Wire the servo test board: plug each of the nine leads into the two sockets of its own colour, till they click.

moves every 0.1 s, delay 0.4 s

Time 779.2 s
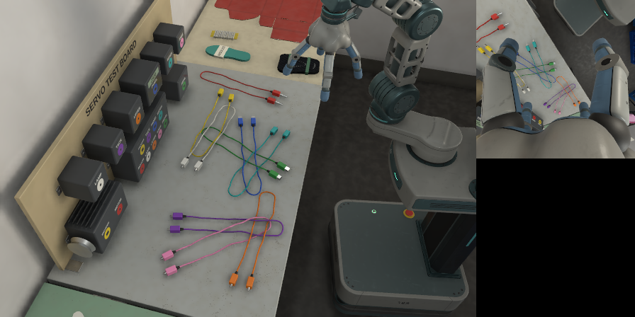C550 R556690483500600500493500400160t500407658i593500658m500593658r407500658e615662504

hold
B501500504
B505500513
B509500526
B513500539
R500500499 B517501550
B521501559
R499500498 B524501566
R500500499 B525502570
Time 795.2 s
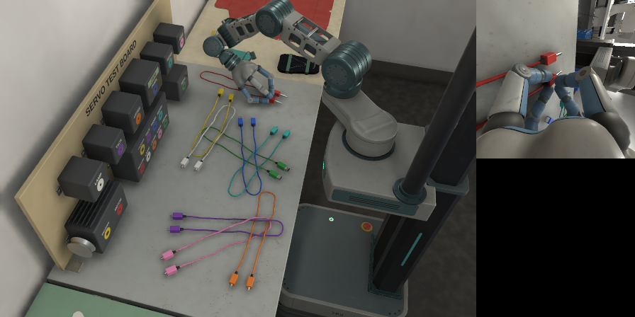C550 R530772551575554461501440420022t500475656i517500654m500517654r477500656e530695554

Rt500514493i478500487m500478487r524500487
Rt500528484i460500470m500460470r542500471
Rt500530481i460500466m500460466r543500466
R500499500t500523487i472500479m500473479r534500476
R500496500500502500500t500518491i480500486m500480486r526500484
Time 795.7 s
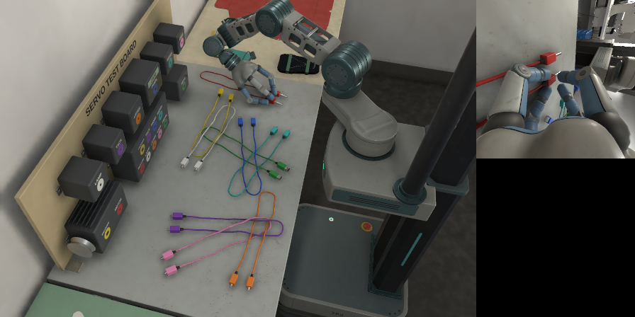C550 R530772551575554461501440420023t500475657i517500657m500517657r476500657e530695554

R501493500501503501500t500514493i485500490m500485490r521500488
R501491500501504502500r521500488
R501490500501505502500
R500488500502507503500
R501485500502508503500
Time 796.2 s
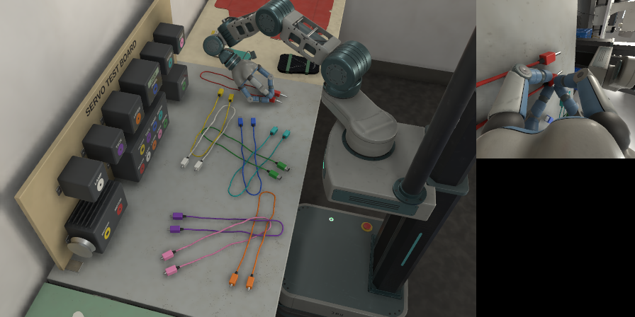C550 R530771551574554460500440420011t500478655i509500652m500509652r482500655e530694554

R502483499502509504500
R501483499503510504500
R501485500503509503500
R501489500501506502500
hold
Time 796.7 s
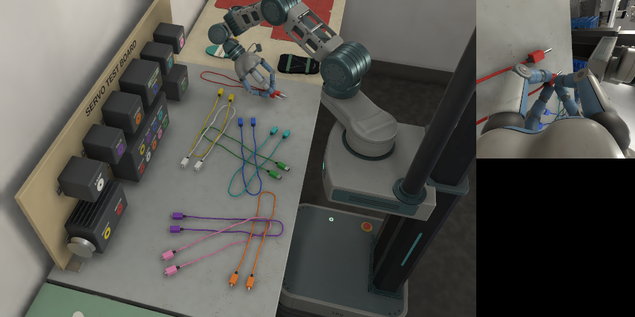C550 R530764551565560453493443418012t500478655i509500653m500509653r482500655e535683554

hold
R500500500
hold
R499499498501501500500
R496497493503505503500
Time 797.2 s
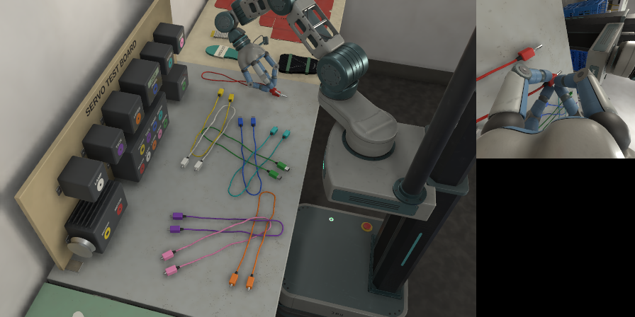C550 R530759551558563449487445418012t500478655i509500653m500509653r482500655e537676553

R493495487505510505500
R490492480507516507500t500516493i482500488m500482488r524500486
R485490474510520509500
R482488469513523509500t500520489i477500483m500477483r529500481
R480487465515524509500t500524486i472500478m500472478r533500476
R478487463515526508500t500527483i469500473m500469473r537500471
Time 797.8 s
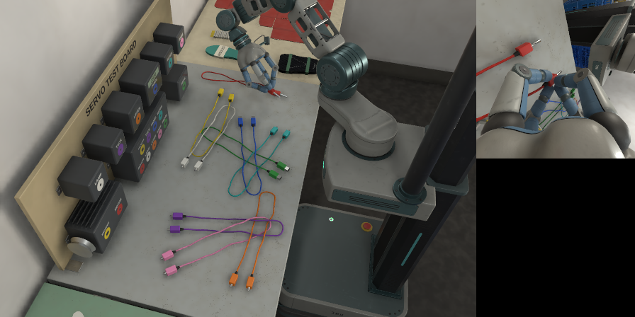C550 R528758547550568447481449416012t500478655i509500653m500509653r482500655e540669550

R478488463515527506500t500530480i465500468m500465468r540500467
R477489463515528504500t500533477i462500463m500462463r542500463
R475491462514528503500
R473492461511529501500r539500466
R471494461508530500500
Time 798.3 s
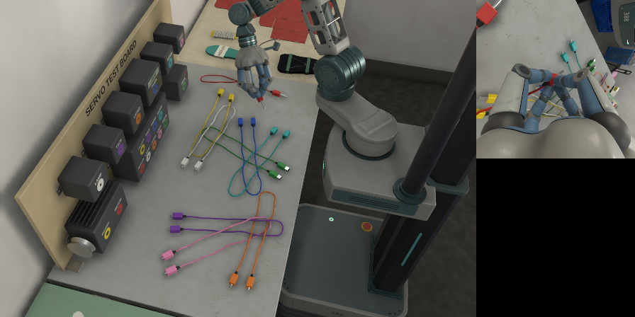C550 R517753531519585451455463419012t500478656i508500652m500508652r484500654e550652534

R471496462506531499500
R471497462504531499500
R471498462501531500500
R471500463499531501500
R471500465497531502500t500535476r539499467
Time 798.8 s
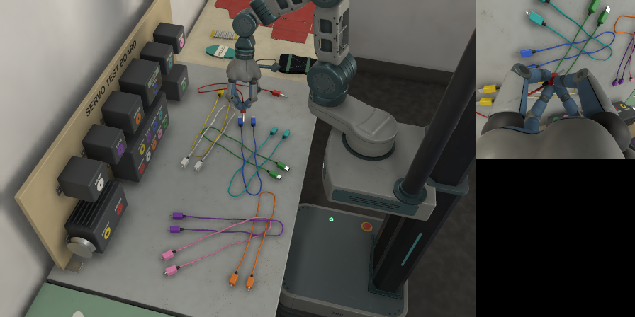C550 R503749512495595469419478446012t500477656i508500652m500508652r486500653e558644510

R473500465495531504500r539499467
R475500466494530508500r539498467
R478500469494527510500r539498467
R486500480496518508500r538498467
R493500490497510505500r538498467
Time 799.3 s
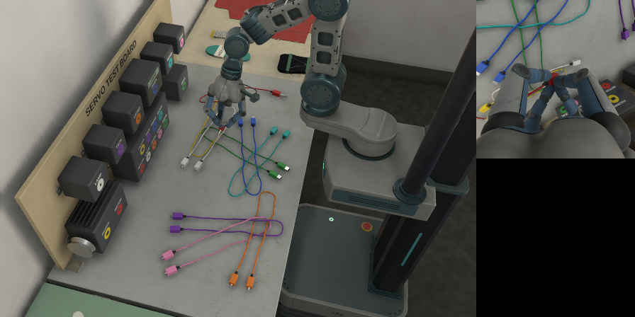C550 R485748491478595479402478504012t500477656i508500652m500508652r486500653e555643492

R496500495498506504500t501533478i465500468m500465468r536498471
R497500495499505504500t501528482i470500475m500470475r530497478
R495500495499505503500t501524486i476500482m500476482r523497485e501500501
R495501495499505503500t501519491i483500489m500483489r515496492e500500515
R496501494499505504500t501518491i485500490m500485490r513496493e501500525
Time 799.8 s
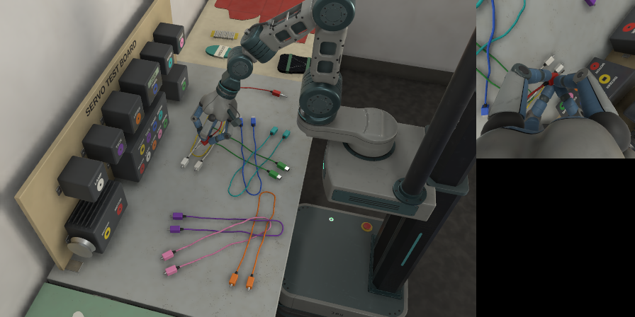C550 R476748479459590483414468539012t500477656i508500652m500508652r486500653e556643485

R498500494498505504500t501520490i482500488m500482488r517496491e501500519
R497499493498505504500t501519490i484500489m500484489r514495492e500500507
R495501490498507505500t501519490r514495492e498501504
R493502487498510508500m500484490r514495492e494501504
R493501486498512510500r515495492e491502500
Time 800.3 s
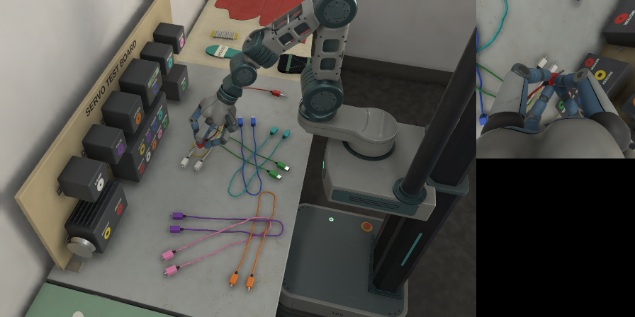C550 R473749477452586485420464548014t500476656i509500653m500509653r485500654e557643492

R492501484498513511500t501524487i478500484m500478484r522495487e487502491
R489503479499517514500t501528483i472500478m500472478r527495481e478506471
R486503474500521517500t501531480i468500473m500468473r532495477e470512443
R483504471501522519500t501534477i465500468m500465468r535496473e468520422
R481506472502520518500t501536474i462500463m500462463r538496468e471531417
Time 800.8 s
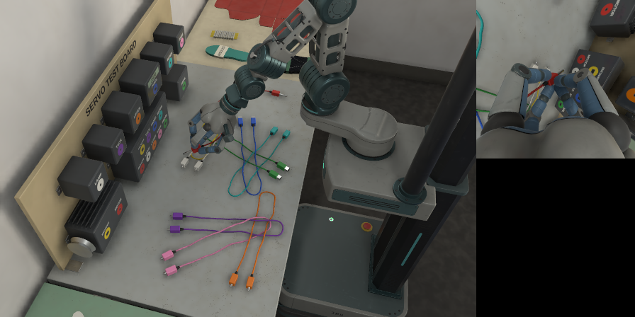C550 R470749471439579492435456562014t500476656i509500653m500509653r485500654e553643491

R478512481502515514500t501535475r538496469e474535433
R476519492502510510500t501535475r537496469e475536453
R475524502501506505500t501535475r537495469
R475526506t501535475r537495469
R477522507t501535475r537495470
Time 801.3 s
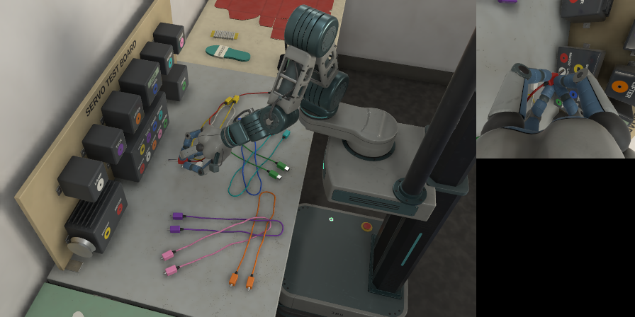C550 R460751459420558517475442577012t500477655i508500652m500508652r486500654e538655458

R480517507t501535475r537495470
R483511506t501535475r536495470
R486506505500500500500t501536474r536495470
R491502504t501535476i464500465m500463465r535495472
R497501502t501531480i469500472m500468472r529494479
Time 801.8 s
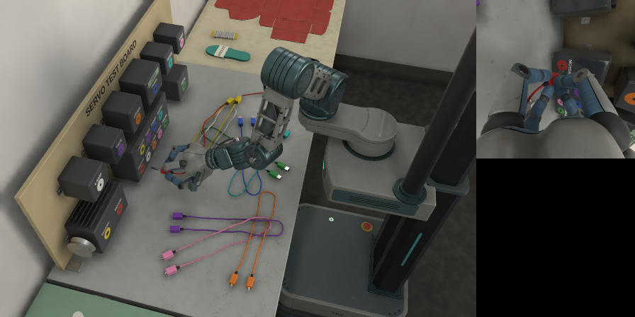C550 R449762460418552524484440578012t500477655i508500652m500508652r486500654e527667451

R500500499t501526485i475500480m500474480r522493487
Rt501521489i481500487m500481487r514493493
Rt501519490i485500490m500485490r509492495
Rt501521489r510492495
Rt501521489r512492494
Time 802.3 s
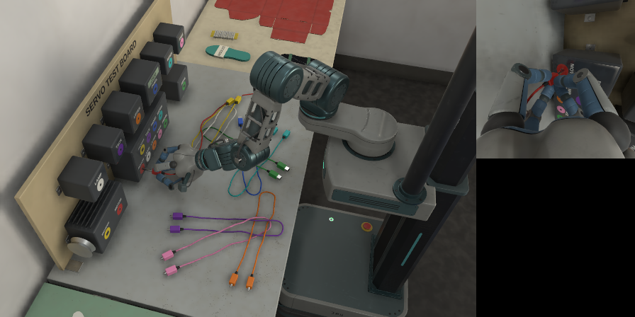C550 R443765462418552524485440578012t500477655i508500652m500508652r486500654e522670452

R499500501500501499500t501519489r514493492
R498499502t501517490r518493490
R497499502t501516491r519493490
R495500502t501516491r519494490
R493500502t501516491r519494490
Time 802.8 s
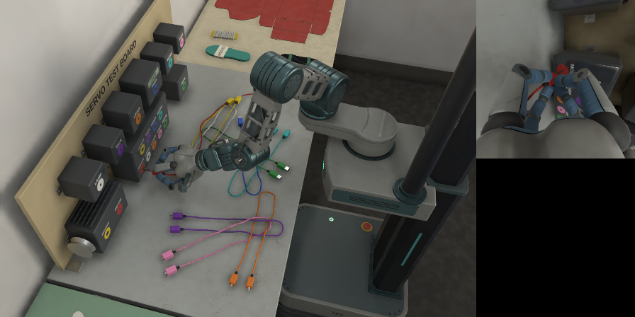C550 R443765461418552524484440578011t500479655i509500653m500509653r480500657e522670452

R493499502t501516492r520494490
Rt501516492r520494490
Rt501516492r520494490
Rt501516491r520494489
Rt501515492r521494489
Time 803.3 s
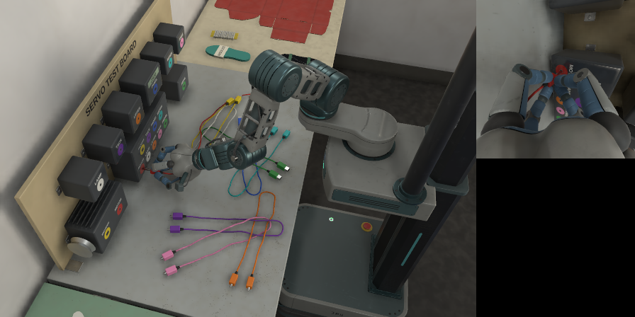C550 R440765462419553525484440578010t500480654i509500653m500509653r479500657e521670454

R499500500t501515492r521494489
R496499500500498500500t501515492r521494488
R493498499500497500500t501515492r521495488
R492499500t501518490i480500486m500480486r526495485
R491499501t501522487i475500480m500475480r532495480
R491500501t501525485i470500476m500470476r537496475
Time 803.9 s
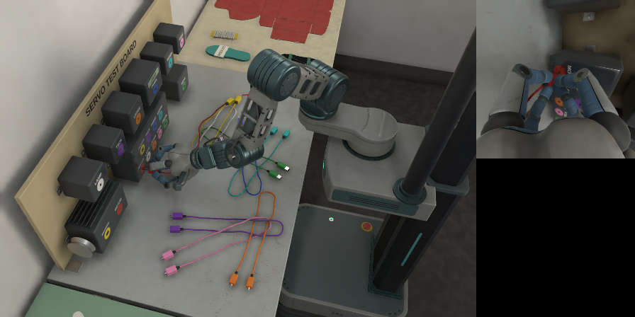C550 R439765463419553524484440578010t500480654i509500653m500509653r479500657e521670454

R492499501t501527482i467500471m500467471r541496470
R490499501t501530479i464500466m500464466r544496464
R488500503t501531478i462500463m500462463r546497461
R487499504t501530479r546497461
R487499503t500529480r547500459
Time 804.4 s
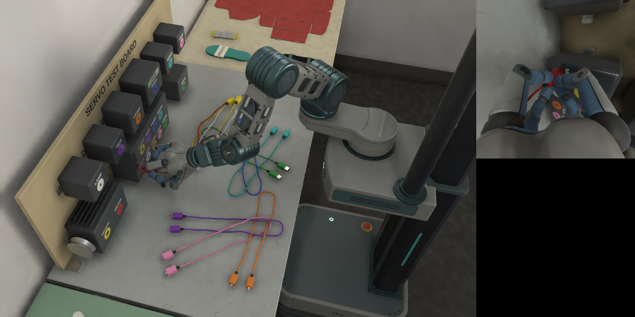C550 R437764463419554523482440578009t500481654i508500652m500508652r480500656e520670456

R488499503
R489499503
hold
hold
R495499502500500501500t500528482i465500467m500464467r545500463
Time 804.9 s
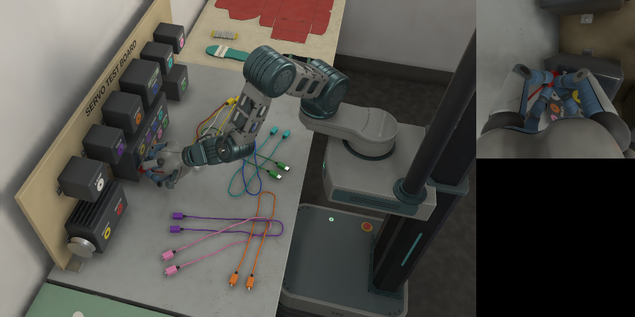C550 R434765464419554523481440578008t500481654i508500652m500508652r481500655e518670458

R500500501t500520489i474500479m500474479r534500477
R501500501t500507497i490500494m500490494r513500494
R501500501501500502500t500499500i501500500m500501500r499500500
R501501501502500503500t500497500i503500500m500503500r497500500
R501501500502500504500t500496499i504500499m500504499r496500499
R503502500501500505500t500487501i518500502m500518502r488500500
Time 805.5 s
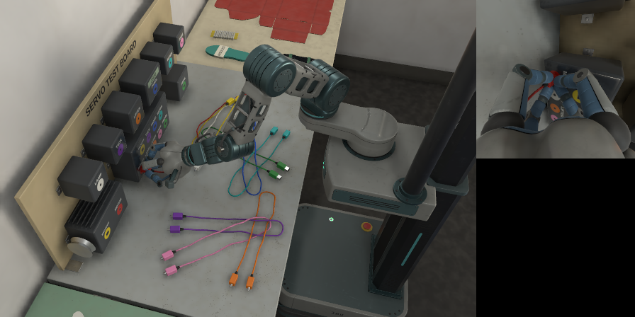C550 R434765464419555522481440578009t500480654i508500652m500508652r481500655e518670458

R504502499501500505500t500483502i519500503m500519503r486500501
R506500498501499504500t500485503i517500504m500517504r490500502
R509499497t500499502i508500502m500508502r499500501
R515496496500500500500t500502501i503500502
R521492495500501497500t500504500m500501501r503500500
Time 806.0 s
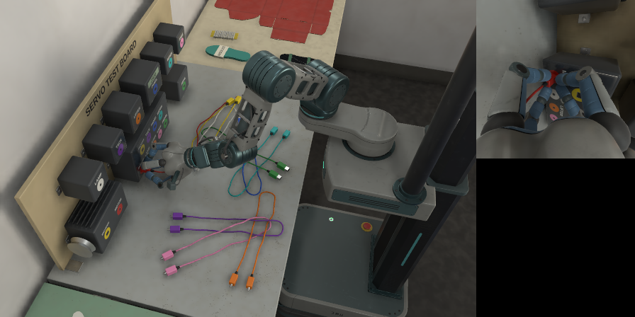C550 R435765464416548524486437577031t500470655i520500654m500520654r472500656e518673454

R528485493499500495500t500505500
R532479495498498493500t500503499i496500498m500496499r504500499
R532478507498491488500t500511496i483500493m500483494r517500494
R528482521498483482500t500503499i494500498m500494498r505500498
R523487531498478480500t500508497i488500495m500488495r512500495
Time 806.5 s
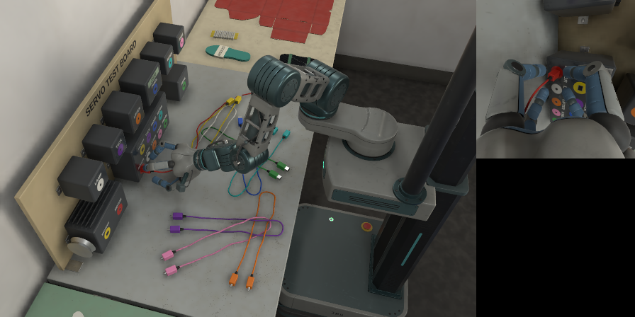C550 R443762461416549523485437576049t500464657i532500658m500532657r468500657e525668452

R519489532499475480500t500496503i510500504m500510504r491500504
R517489529500473480500
R516489528502473480500m500511504r490500504
R517489529504472482500
R518491529505472483500
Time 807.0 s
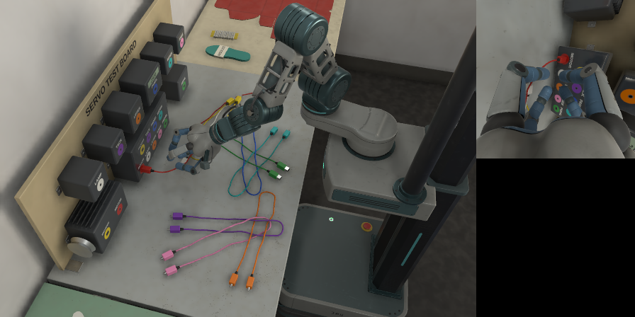C550 R458754469429570502451448570028t500474655i520500653m500520653r479500653e542648486

R520493531506472485500
R522494533507471488500
R524495534507469491500
R526496536506469493500
R527498537505469495500
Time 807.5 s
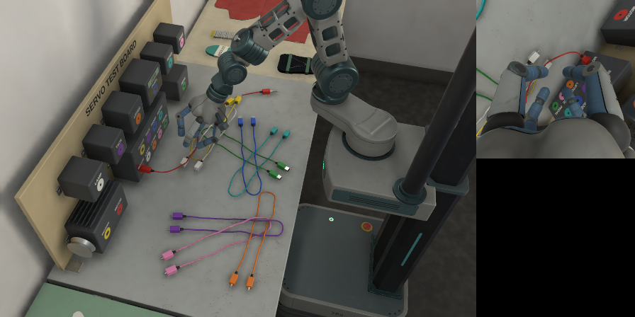C550 R469750483460590480411468533044t500468658i531500658m500531658r469500658e550646506

R528499538503468497500
R529500538501468499500
R529500538499468500500
R529501539497468500500
R528503539495469500500
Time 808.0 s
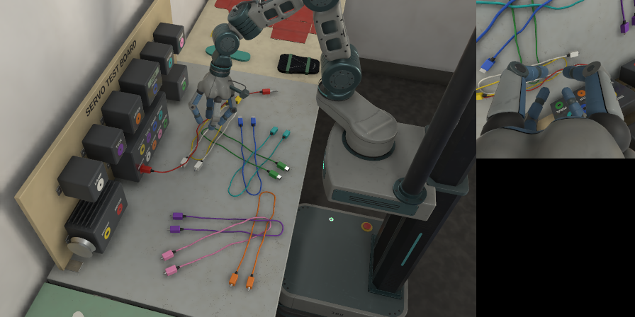C550 R482748499483596476404479482044t500468658i531500658m500532658r469500658e553647514

R528505539492470499500
R527506539490470498500
R526507539489471496500
R524508538488471495500
R523510537487472493500
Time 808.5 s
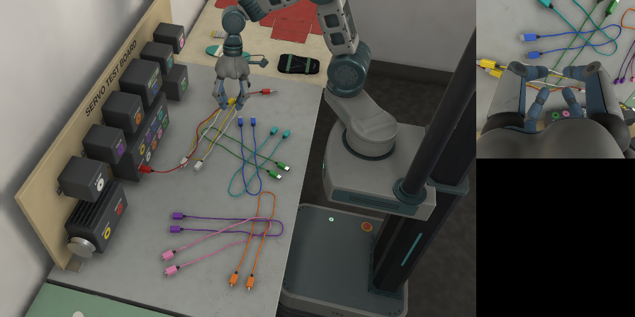C550 R499749521501594467434476429044t500468658i531500658m500532658r469500658e556651529

R521511536487473491500
R519511535488474489500
R518510532489475488500
R515509526491478489500
R512507521494482490500
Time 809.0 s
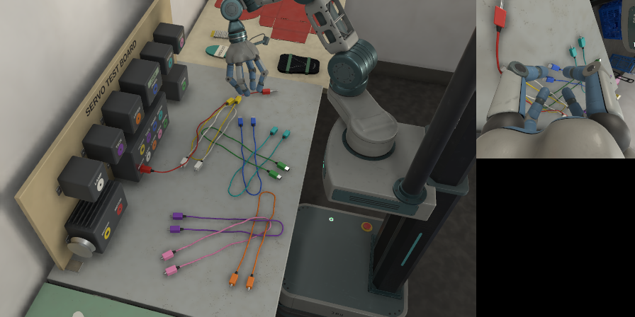C550 R513752539527585455471463412044t500468658i531500658m500532658r469500658e548662544

R508505516497486492500
R505503512498490494500
R502501505499494497500
hold
hold
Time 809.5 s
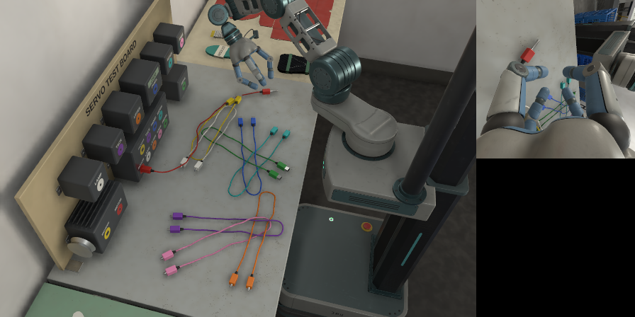C550 R523757555559568458500448415044t500468658i531500658m500532658r469500658e532679552

R499500500
hold
R500502500501498500500
R501504501501495500500
R501506502500491499500
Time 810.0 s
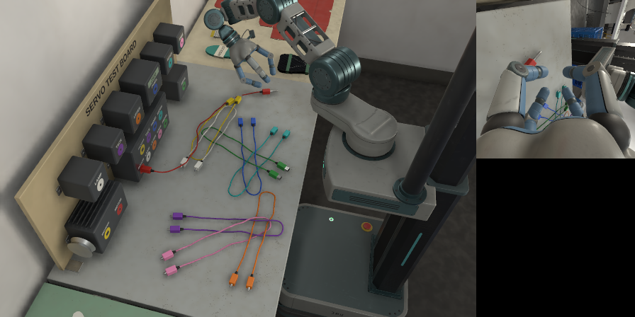C550 R525757559567564462505446416044t500468658i531500658m500532658r469500658e530683552

R501508502499489499500
R500509501500488500500
R501509502500487500500
R501508503500487499500e499512499
R501508502500487499500e500511498
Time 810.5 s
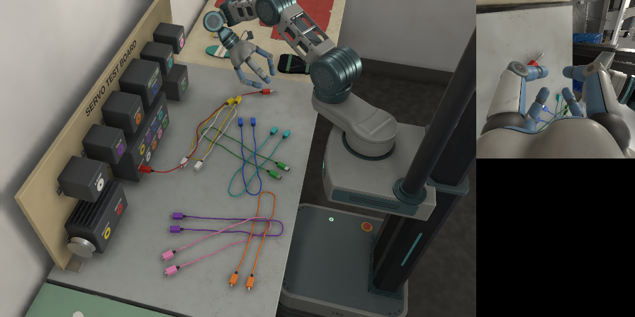C550 R525759560570564469513446417044t500468658i531500658m500532658r469500658e528687553

R502509502500488500500e502512498
R501509502500489500500e502513498
R501509502500491499500e502512497
R502511501500493500500
R502512501500496500500
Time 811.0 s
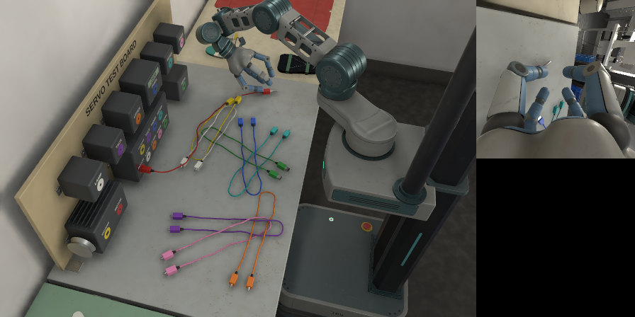C550 R526764561576564487532446422044t500468658i531500658m500532658r469500658e527693552

R502512501
R501509500e504510501
hold
R500502500t500504499i494500498m500494498r505500498
R498504500t500518492i472500487m500472487r527500487
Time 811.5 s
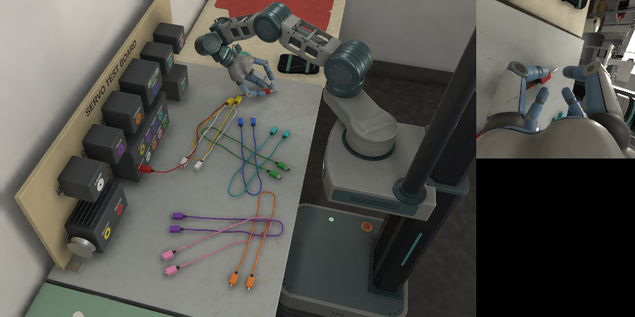C550 R527769562578563496541445427044t500468658i531500658m500532658r469500658e528698551

R497504499500499500500t500531483i455500471m500455471r544500471
Rt500532479i455500464m500455464r545500464
Rt500524485i477500482m500477482r533500476
Rt500519490i484500490m500484490r525500485
R500500501t500514493i491500495m500491495r517500491
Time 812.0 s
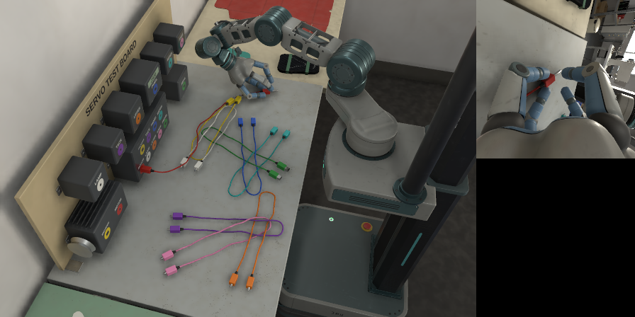C550 R527772562578563496541445427030t500475656i524500655m500524655r476500655e529701551

Rt500511495i496500498m500496498r512499494
R501497500500500501500r513499494e506498500
R501491500500500502500i494500497m500494497r514499493e510491499
R502484500500501504500r514499493e512483500
R503478499500501506500r514499492e515475500
